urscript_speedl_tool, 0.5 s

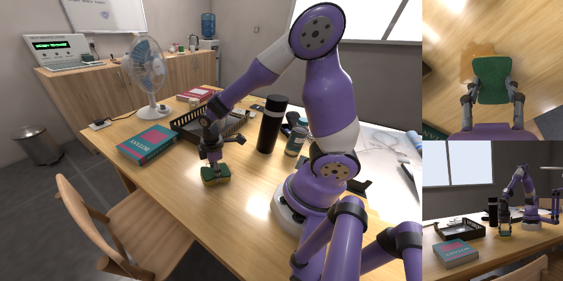R 14 394 358, 10 99 2, 28 0 -96, 47. Camera 422, 0 59 81, 100 0 0

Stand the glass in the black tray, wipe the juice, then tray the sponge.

speedl(in_tool([0.092, -0.004, 0.010, 0.00, 0.00, 0.00]), a=5)
rq_move(116)
